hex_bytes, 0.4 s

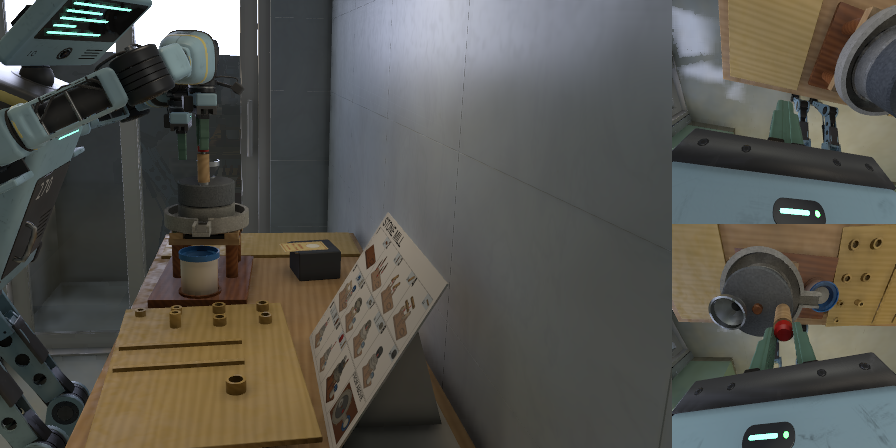R -313 210 1585, -1 100 -2, 37 -1 -93, 25. L -417 276 1831, 1 100 1, 11 1 -99, 0. Base. Camera 1358, 1 24 97, 100 -3 0

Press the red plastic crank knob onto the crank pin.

7FB7FE85A800800800FFF800800800800800800FFF800800800
